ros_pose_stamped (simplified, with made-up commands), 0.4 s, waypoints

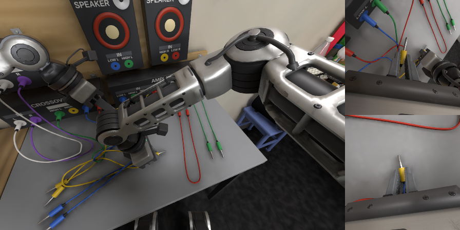R 313 61 817, 14 -31 -94, -91 -43 0, 12. L 397 185 941, 9 -45 -89, -67 -69 28, 12. Base. Head 0 49. Camera 118 0 1241, 66 0 -75, 0 -100 0
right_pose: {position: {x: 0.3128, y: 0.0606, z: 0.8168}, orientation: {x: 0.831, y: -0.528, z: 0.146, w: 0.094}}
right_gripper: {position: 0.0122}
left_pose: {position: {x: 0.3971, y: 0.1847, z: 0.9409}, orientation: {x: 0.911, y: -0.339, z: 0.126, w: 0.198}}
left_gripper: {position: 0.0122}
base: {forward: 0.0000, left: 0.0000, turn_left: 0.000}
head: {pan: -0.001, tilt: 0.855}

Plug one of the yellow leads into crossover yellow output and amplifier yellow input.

right_pose: {position: {x: 0.3373, y: 0.0444, z: 0.8771}, orientation: {x: 0.913, y: -0.363, z: 0.172, w: 0.068}}
right_gripper: {position: 0.0000}
left_pose: {position: {x: 0.3896, y: 0.2174, z: 0.9408}, orientation: {x: 0.944, y: -0.244, z: 0.153, w: 0.163}}
left_gripper: {position: 0.0001}
